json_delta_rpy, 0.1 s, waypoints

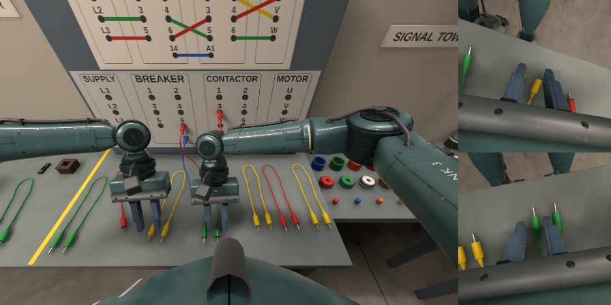R 320 31 34, -50 -3 -87, -7 100 0, 26. L 302 184 77, -49 -5 -87, -10 100 0, 26. Base. Head 0 44. Camera 111 0 492, 72 0 -69, 0 -100 0

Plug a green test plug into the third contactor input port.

{"right": {"position": {"x": -1.0, "y": 0.2, "z": -16.2}, "rotation": {"roll": 0.0, "pitch": 0.0, "yaw": -1.1}}, "left": {"position": {"x": -0.4, "y": 0.3, "z": -0.5}, "rotation": {"roll": 0.0, "pitch": 0.2, "yaw": 0.9}}, "base": {"forward": 0.3, "left": 0.3, "turn_left": 0.0}, "head": {"pan": 0.7, "tilt": -0.5}}
